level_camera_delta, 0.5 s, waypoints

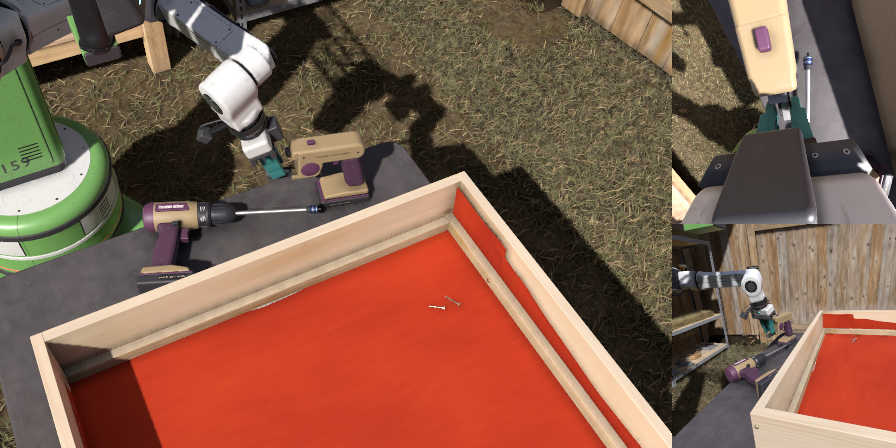R -78 1059 928, 33 94 8, 22 0 -98, 21. Camera 1178, 3 80 60, 100 -4 0

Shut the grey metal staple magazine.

R495507499499501500508
